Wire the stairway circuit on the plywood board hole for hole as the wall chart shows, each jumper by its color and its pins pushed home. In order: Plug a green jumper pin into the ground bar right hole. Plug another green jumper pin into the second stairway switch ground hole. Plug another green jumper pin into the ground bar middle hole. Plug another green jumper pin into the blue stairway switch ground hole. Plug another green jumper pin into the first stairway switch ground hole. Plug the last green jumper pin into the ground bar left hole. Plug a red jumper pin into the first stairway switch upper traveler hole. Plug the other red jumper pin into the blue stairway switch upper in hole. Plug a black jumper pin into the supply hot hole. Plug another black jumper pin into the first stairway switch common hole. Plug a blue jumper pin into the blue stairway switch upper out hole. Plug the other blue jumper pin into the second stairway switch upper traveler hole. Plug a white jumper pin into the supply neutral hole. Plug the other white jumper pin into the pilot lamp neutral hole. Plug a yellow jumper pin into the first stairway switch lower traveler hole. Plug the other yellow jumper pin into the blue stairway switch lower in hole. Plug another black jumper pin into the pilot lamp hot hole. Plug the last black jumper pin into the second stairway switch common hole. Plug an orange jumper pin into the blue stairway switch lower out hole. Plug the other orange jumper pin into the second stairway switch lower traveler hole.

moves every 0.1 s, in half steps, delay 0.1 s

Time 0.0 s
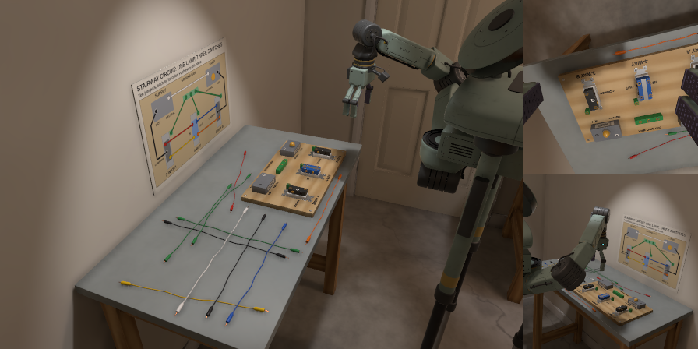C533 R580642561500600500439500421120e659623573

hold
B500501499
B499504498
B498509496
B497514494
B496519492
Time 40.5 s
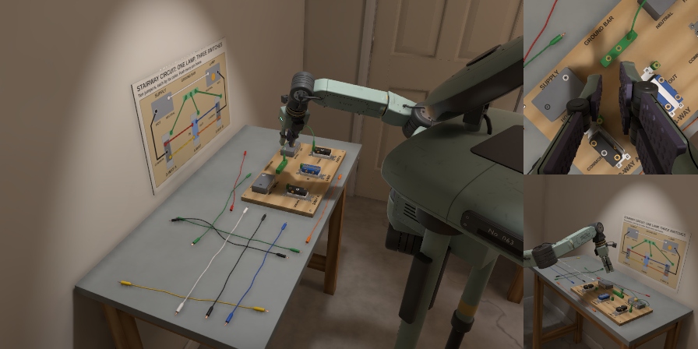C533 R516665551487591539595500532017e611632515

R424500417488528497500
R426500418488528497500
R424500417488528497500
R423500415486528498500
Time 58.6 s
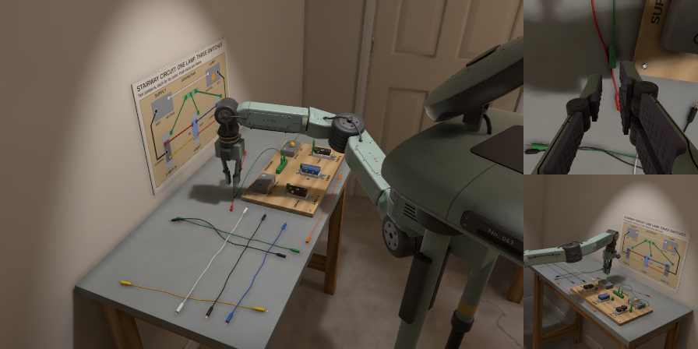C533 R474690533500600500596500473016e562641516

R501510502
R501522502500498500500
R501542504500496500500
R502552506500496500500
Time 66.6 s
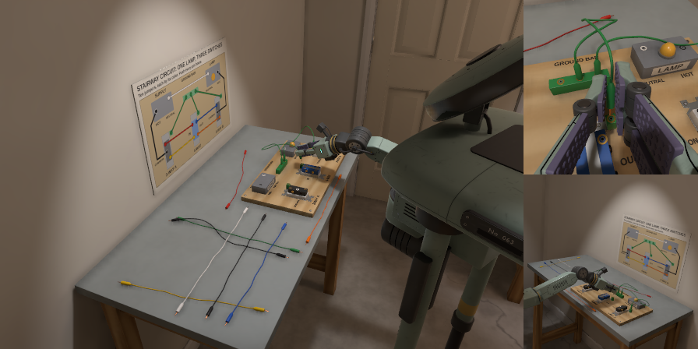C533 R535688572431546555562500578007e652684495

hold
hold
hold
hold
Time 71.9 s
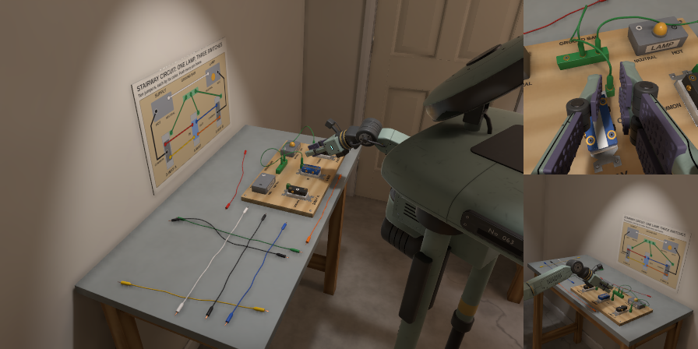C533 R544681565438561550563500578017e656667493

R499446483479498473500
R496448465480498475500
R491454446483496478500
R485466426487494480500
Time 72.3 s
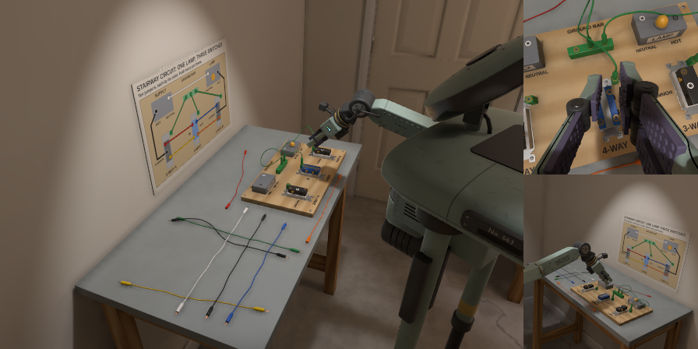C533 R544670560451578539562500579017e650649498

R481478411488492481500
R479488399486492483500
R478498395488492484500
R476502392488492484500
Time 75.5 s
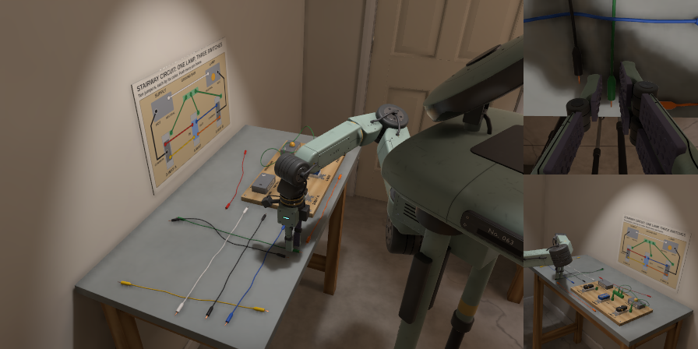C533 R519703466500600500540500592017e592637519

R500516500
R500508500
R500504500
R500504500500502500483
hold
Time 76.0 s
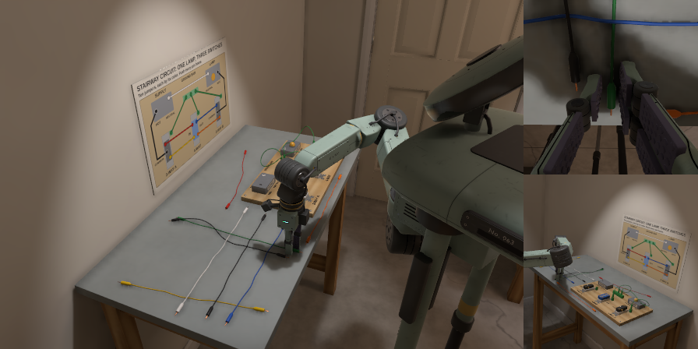C533 R519705466500600500540500592017e592637519

R500504500500500500500
hold
hold
hold
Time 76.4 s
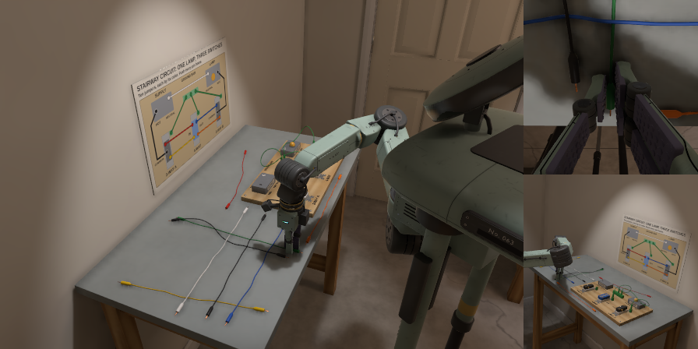C533 R519705466500600500540500592008e592637519

hold
hold
R500500500
R500492500
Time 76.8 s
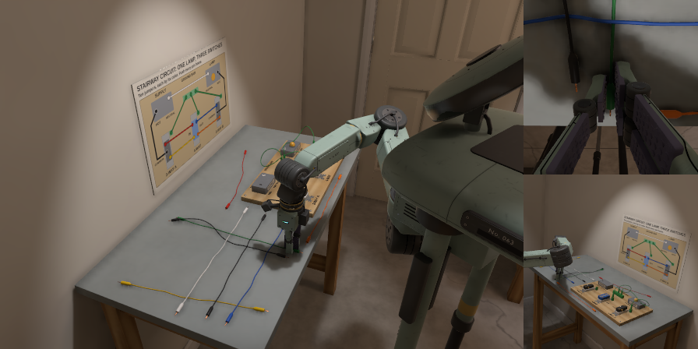C533 R519705466500600500540500592007e592637519

R500480500
R500464500
R500456500
R500462500
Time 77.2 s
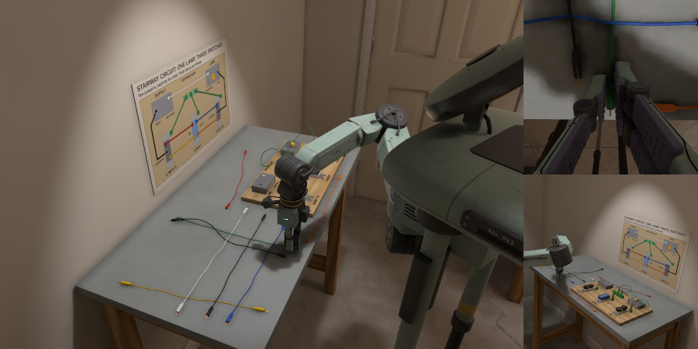C533 R519700466500600500540500592007e593634518

R500472500
R500486500
hold
hold
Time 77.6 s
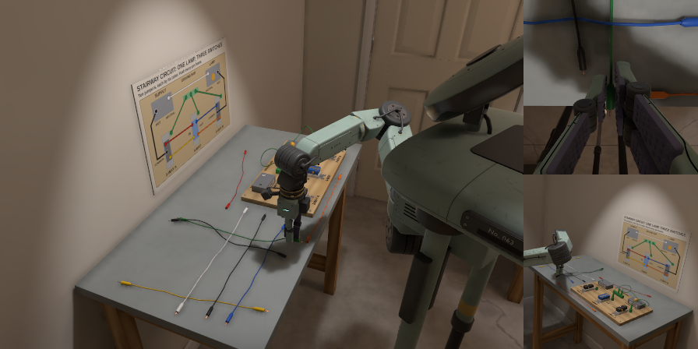C533 R519695466500600500540500592007e593633518

hold
hold
hold
hold
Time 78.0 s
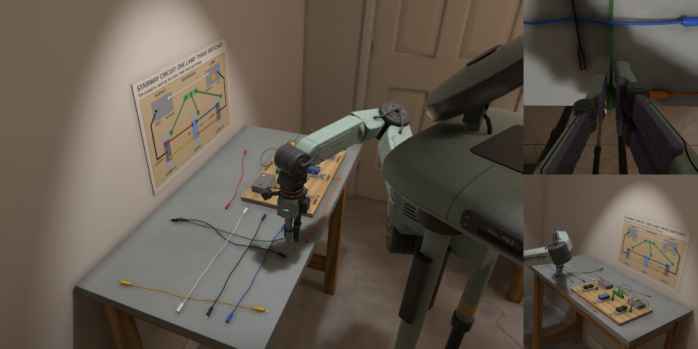C533 R519695466500600500540500592007e593633518

hold
R497488500501500502500
R492472499501500504500
R486450498501500507500
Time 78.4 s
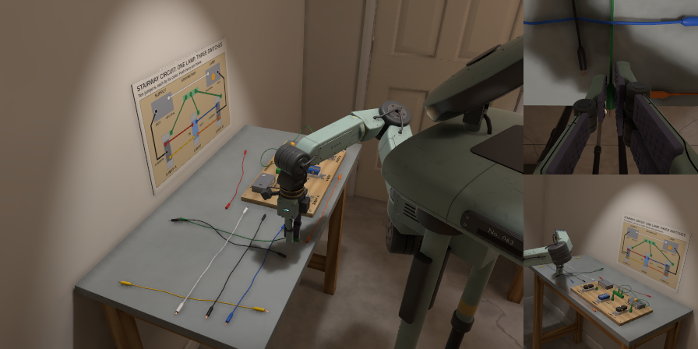C533 R518693466499600500540500592007e593632517

R480430498501500512500e503486495
R472412497500500516500
R463400496495502519500e493502501
R461394495492502522500e483516508
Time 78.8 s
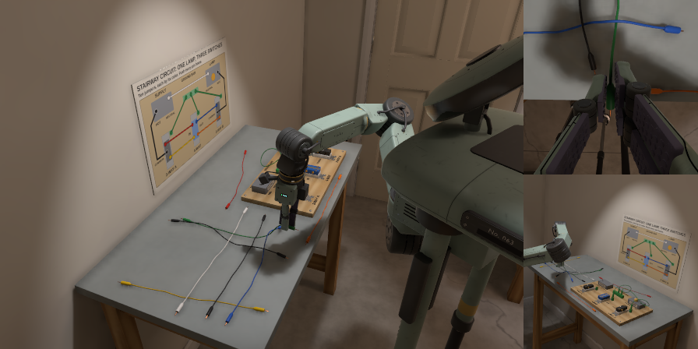C533 R513677466490599500540504592007e593629516

R458396495489502524500e484512505
R457394493487502526500e486496498
R457396493489502524500
R455394495487504526500
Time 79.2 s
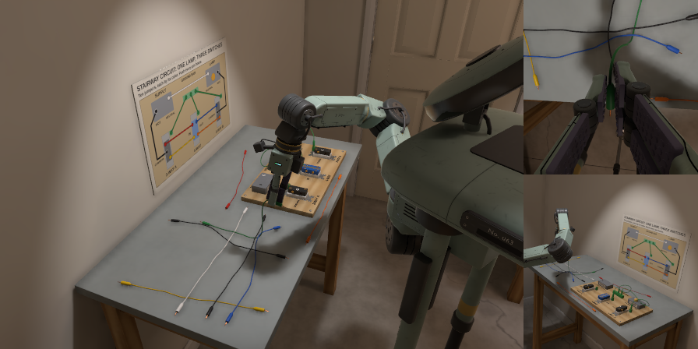C533 R505655465473596493540518590007e590629516

R454394493487504526500
R457394493486506524500
R457394493489506524500
R456396496490506523500e464488493
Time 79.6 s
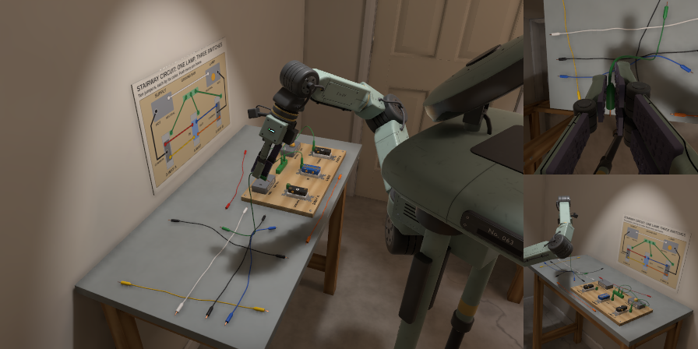C533 R496633463457589485539533586007e587624514

R460398501493506523500e452494494
R471416515498506520500e472494494
R488436533501508517500e502492496
R506466553504508518500
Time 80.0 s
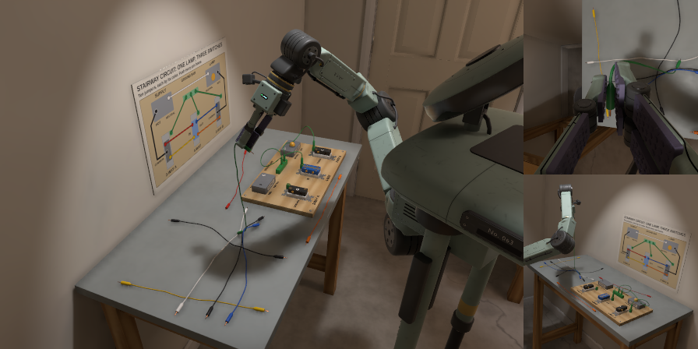C533 R489614465444581485536541584007e582622513

R520498571505508516500
R527530580507508515500
R533550581510508513500
R535568577514508512500e580570521
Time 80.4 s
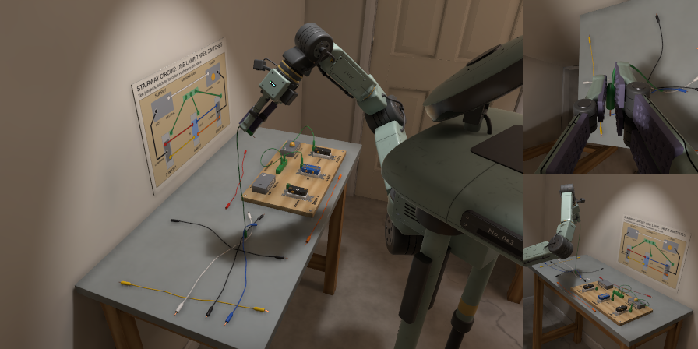C533 R493615480434575491536542583007e594633518

R531578572516506510500e580572514
R531584572519506508500e574578510
R532580569521506507500
R533580571521506507500
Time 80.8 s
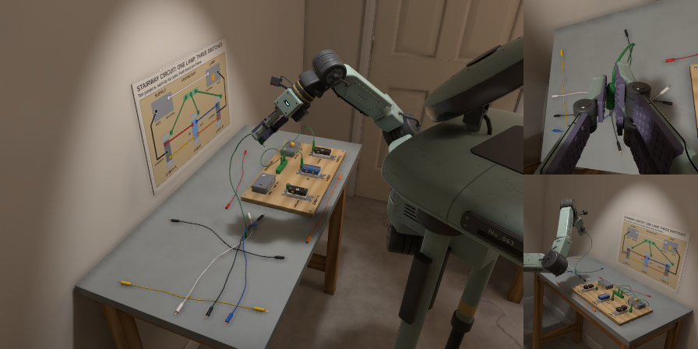C533 R499629493429570502537536586007e606645520

R533582571522506508500
R533582571522504508500
R532580569522504508500
R533582571523504507500
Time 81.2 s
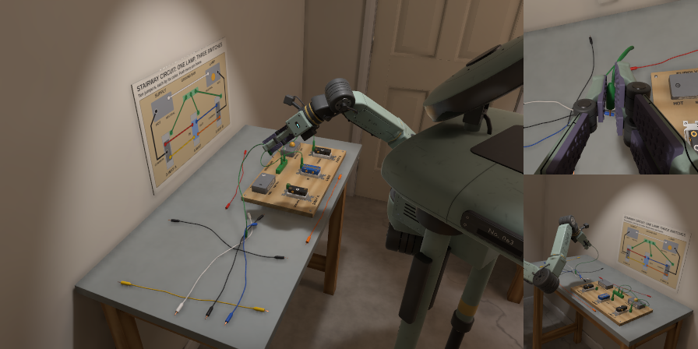C533 R507648510424563516539523589007e623669517

R532580569523504507500
R533580571522504508500
R533580571520504510500
R532580569520502510500
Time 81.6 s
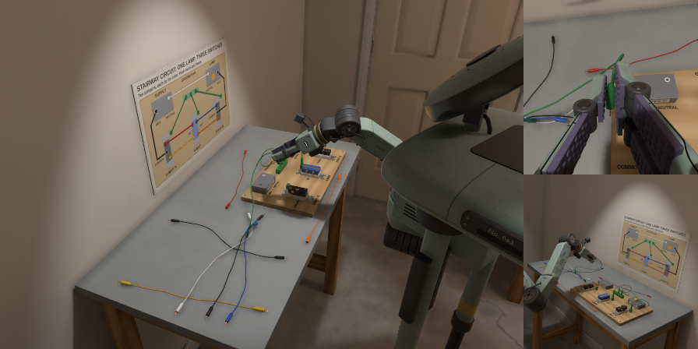C533 R514665525421555528540511591007e634691507

R528572562519502508500
R522566551515502506500
R517558538511500504500
R510546523507500502500
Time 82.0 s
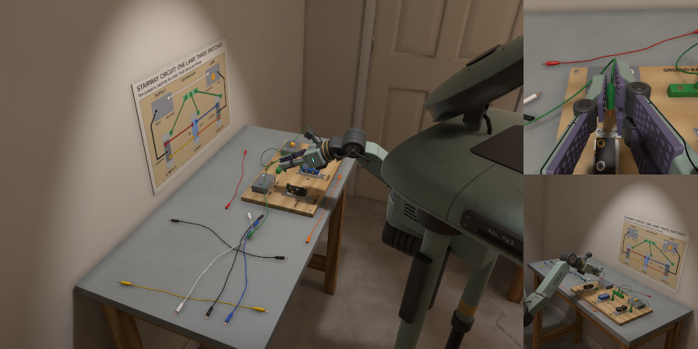C533 R519680537418546535540502592007e638709495

R506536511
R502524503
R500514500
R500506500
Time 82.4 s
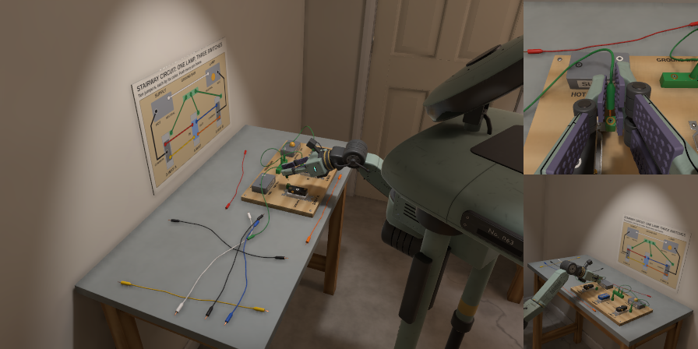C533 R520687539418545536540500592007e638714491

hold
hold
hold
hold
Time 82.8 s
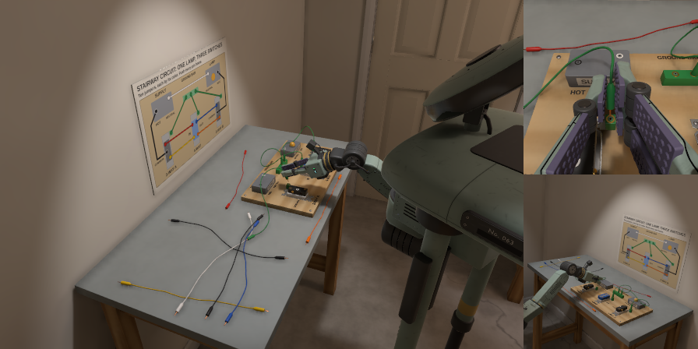C533 R520688539418545536540500592007e638714491

hold
hold
hold
hold
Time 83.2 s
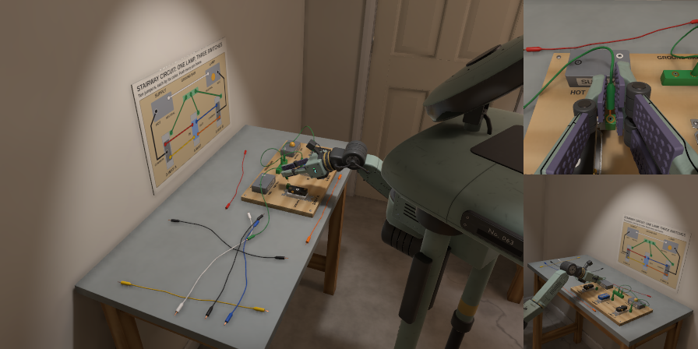C533 R520688539418545536540500592007e638714491

hold
hold
hold
hold
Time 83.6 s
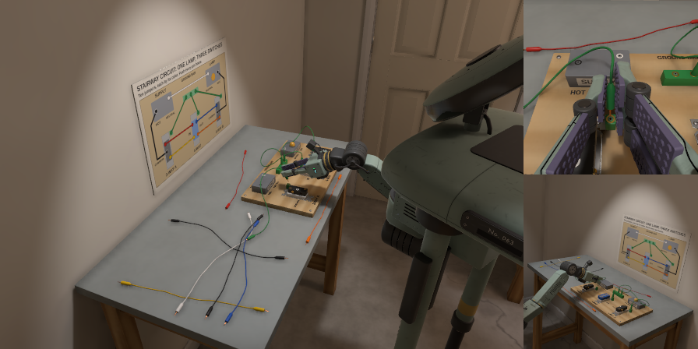C533 R520687539418545536540500592007e638714491

R502504499
R503508500
R501510502
R498512501
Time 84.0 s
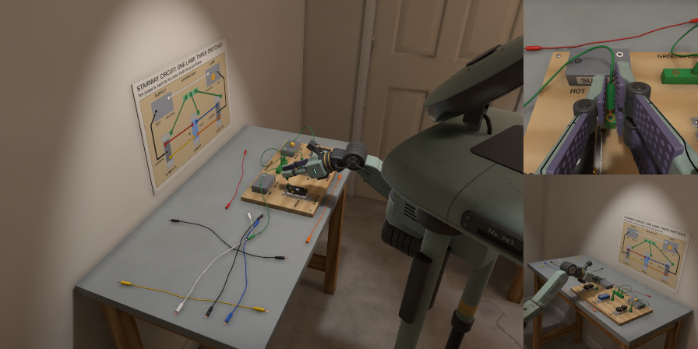C533 R520689539418545536540500592007e638715490

R496510501
R496508501
R498506501
hold
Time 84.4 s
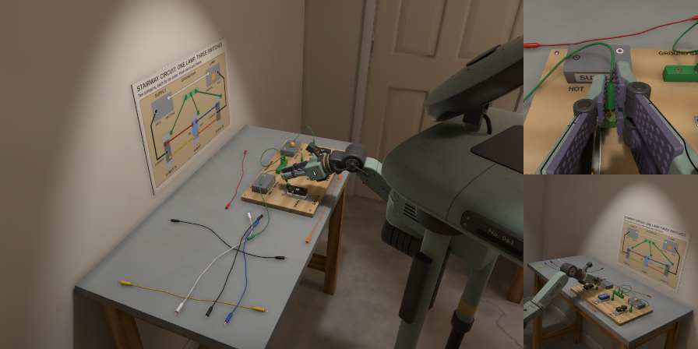C533 R520690539418545536540500592007e638716490

R500504500
hold
hold
R502504499
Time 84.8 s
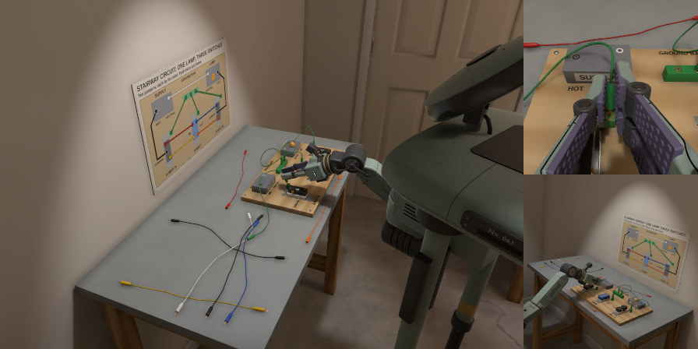C533 R520690539418545536540500592007e638716490

R506504498
R508504497
R509504495
R511504494
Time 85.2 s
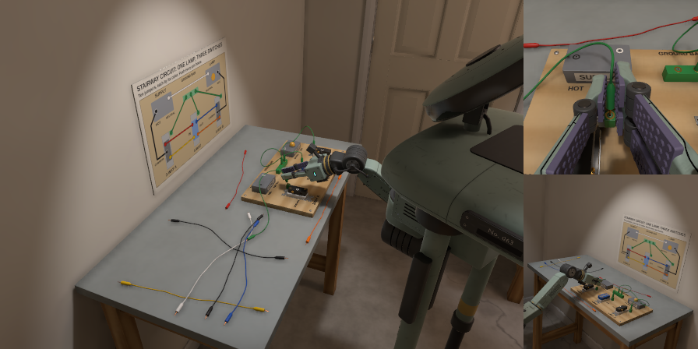C533 R520690539418543536540500592007e638717488

R512504493
R512504493
R509506495
R506510498
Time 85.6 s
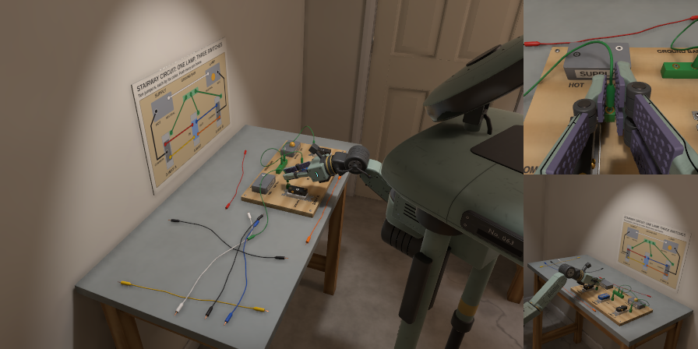C533 R522690538418544536540500592007e640717487

R503514498
R503518498
R503524498
R500524500
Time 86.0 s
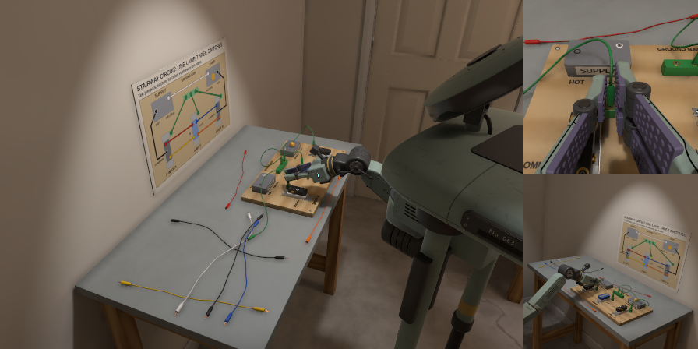C533 R523691538417543537540500592007e640719485

R498520501
R498518501
hold
hold
R500510500
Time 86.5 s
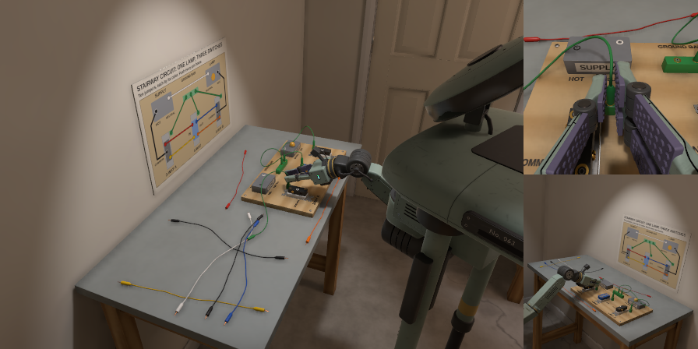C533 R523692538417542537540499592007e640720485

R500502500496500495510
R500500500496500495507
hold
hold
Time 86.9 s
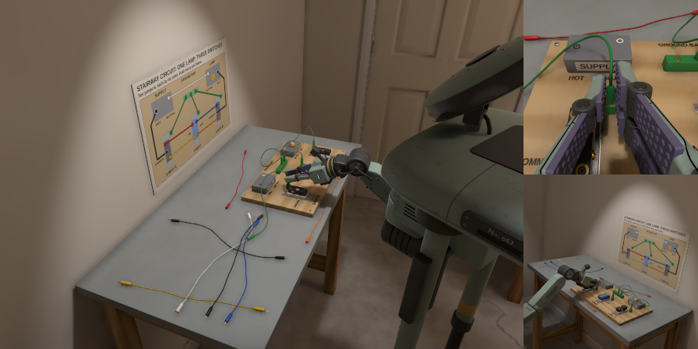C533 R523692538418545536540500592014e640718486

R502500499
R506498498
R512494496
R521488491
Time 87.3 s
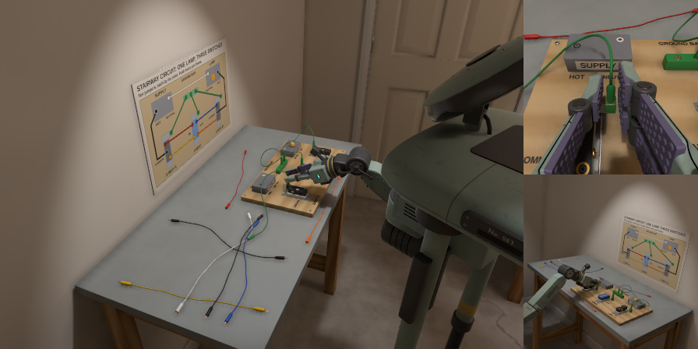C533 R523692538418545536540500592014e640718486

R529484488
R525482490499500498500
R515480493493500495500
R512472496484498490500
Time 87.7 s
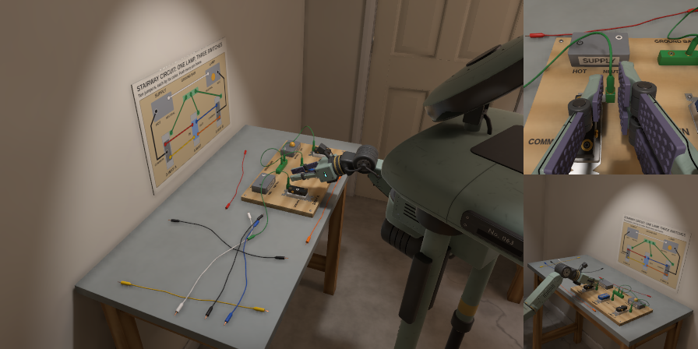C533 R529688536419546536540501591014e644715485

R511460494476496483500
R511448494466496479500
R505440493459496477500
R500442490457498478500
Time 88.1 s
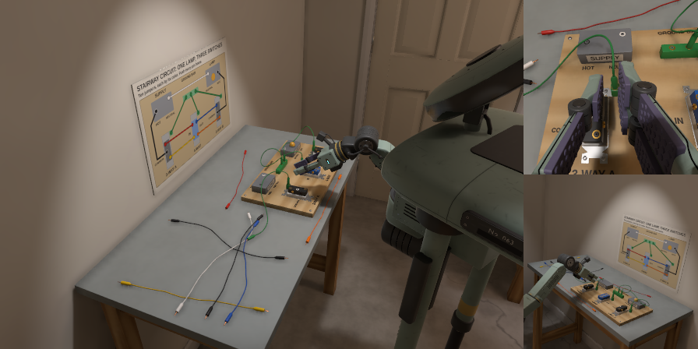C533 R531681535424559525539511591014e645700495

R493448485458504479500
R484456477464516480500
R477464467470526478500
R468472456475534474500
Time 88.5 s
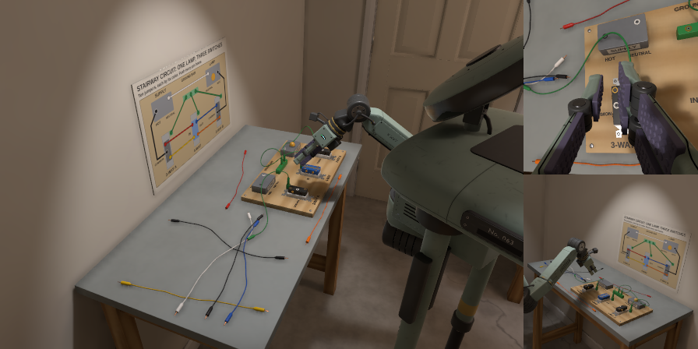C533 R529669530437577508549532581014e638672509

R463484453482540474500
R459492451482542474500
R458496447482544474500
R458498447480544475500
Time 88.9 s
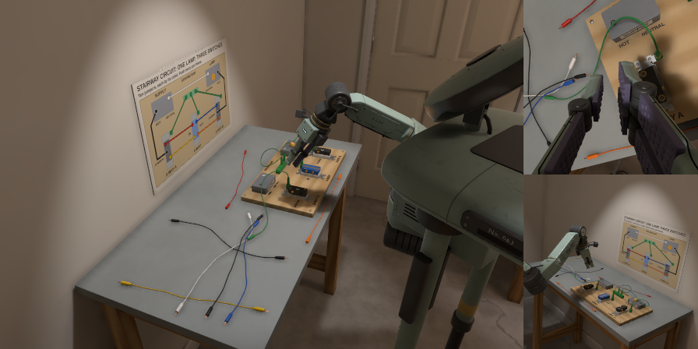C533 R521665520455589510575531558014e627650514

R457500445479544476500
R458504447476544479500
R461506447476544479500e421448506
R462512448475544481500
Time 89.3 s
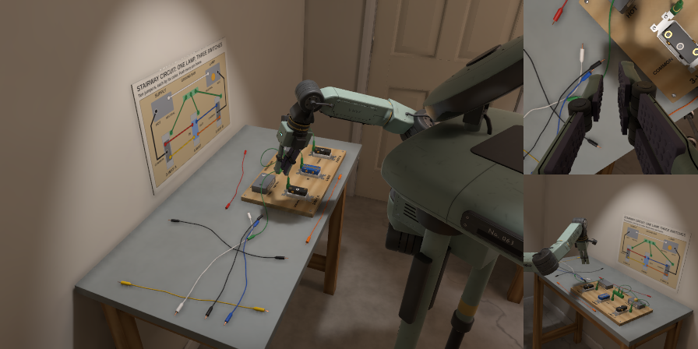C533 R512666509474596507594523526014e610635516

R459520448476546483500
R462530451479548483500
R464536454483548485500
R468538459492546486500e438502505
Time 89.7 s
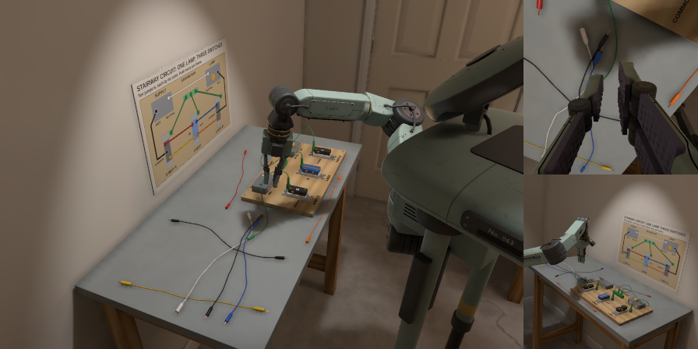C533 R504671498488599497599511490014e597629516

R468540459500548484500e429508507
R466540460509546485500e422512505
R468540459512548486500e424500497
R468540459508548491500e436492489
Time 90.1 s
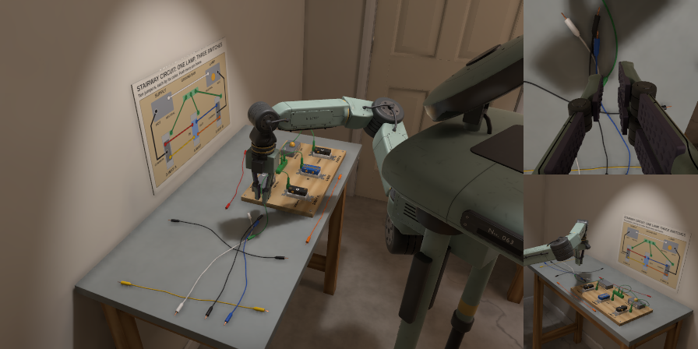C533 R497679490499600501590502457014e581630516

R466538460505550496500e446488486
R469536463498546501500e463496491
R473530465494540505500
R480522475494528505500
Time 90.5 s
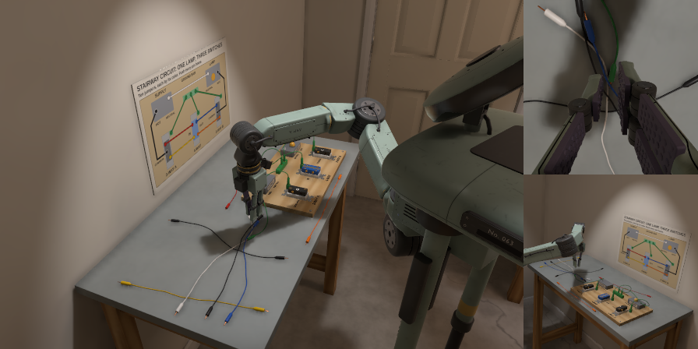C533 R490687482502600503570500429014e572629514

R488514484495518504500
R494506492
hold
R500500500
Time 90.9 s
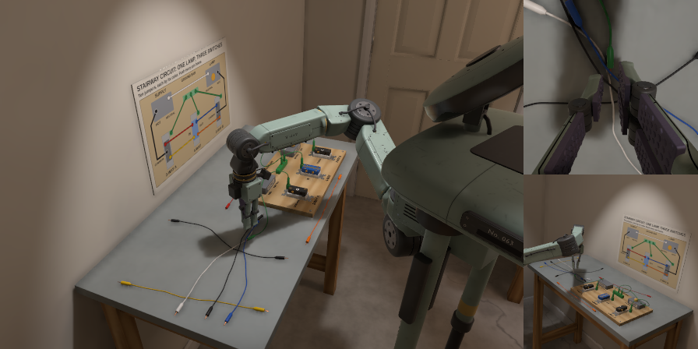C533 R488690479501600500562499421014e571629514

hold
R501502502
R504508505
R509516508
R517528515
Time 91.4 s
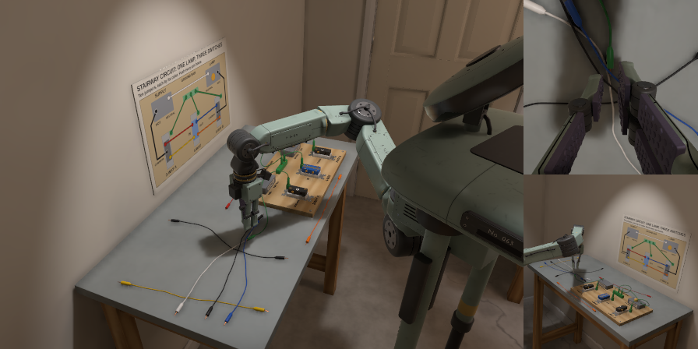C533 R488691479500600500562500422014e572630515

R523538520500498500500
R524542521501496502500
R523542520
R518538514500498500500
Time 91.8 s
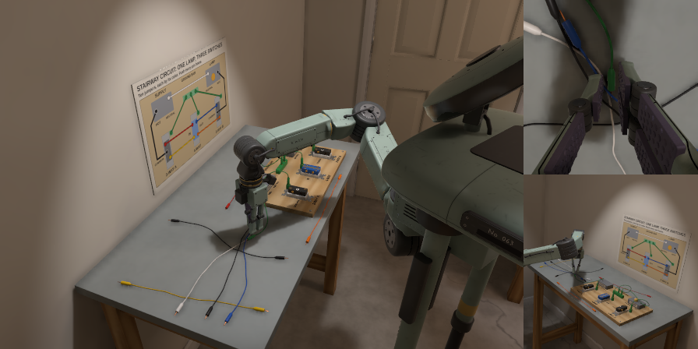C533 R493699483500600500563500423014e577634517

R508530507
R497520500
R493512495
R490506490
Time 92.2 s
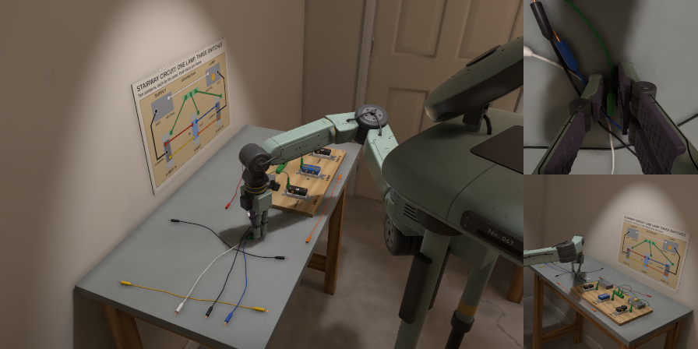C533 R494704484500600500564500423014e578636518

R489504489
R488506491
hold
hold
